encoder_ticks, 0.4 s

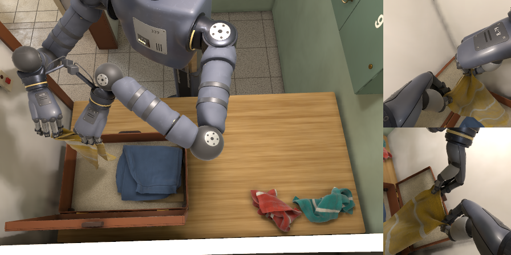R joints 50 26 -22 121 55 -88 -15, 533 -96 557, 47 6 -88, 40 87 28, 0, tips 17 39 124, 21 54 126, 5 54 127, -12 47 122, -28 49 109. L joints 89 23 -71 120 51 -100 90, 496 -3 555, 16 -17 -97, -99 -3 -16, 0, tips 15 -43 124, 22 -56 127, 3 -49 126, -12 -47 121, -28 -49 109. Torso joints 934. Base. Camera 607 429 1402, -30 -18 -94, -47 88 -2
2619,2348,1793,3427,2675,1042,1873,0,17,39,124,21,54,126,5,54,127,-12,47,122,-28,49,109,3064,2313,1235,3408,2626,911,3077,0,15,-43,124,22,-56,127,3,-49,126,-12,-47,121,-28,-49,109,934,0,0,2048

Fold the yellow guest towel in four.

2648,2332,1775,3421,2652,1020,1903,0,22,82,97,19,26,112,5,37,118,-12,47,121,-28,49,109,3073,2334,1250,3416,2645,914,3046,0,22,-85,96,18,-24,112,6,-34,117,-12,-47,121,-28,-49,109,934,0,0,2048
